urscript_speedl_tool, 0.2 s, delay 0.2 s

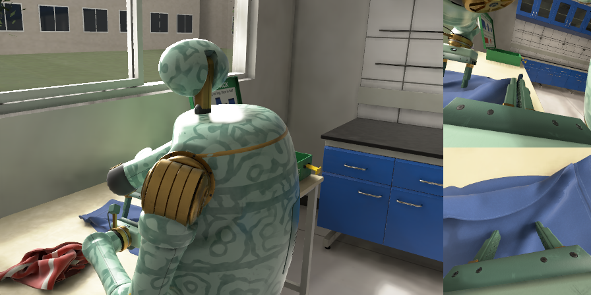R -293 655 1397, -21 93 -30, -81 1 59, 74. L -186 561 1190, 58 -4 81, 82 0 -58, 5. Base. Camera 684, 1 27 96, 100 -3 0

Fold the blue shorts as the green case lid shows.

speedl(in_tool([0.002, 0.001, 0.000, -0.01, 0.01, 0.00]), a=5) # right
rq_move(83) # right
speedl(in_tool([0.000, 0.000, 0.000, 0.00, 0.00, 0.00]), a=5) # left
rq_move(241) # left
set_base([0.000, 0.000, 0.00])
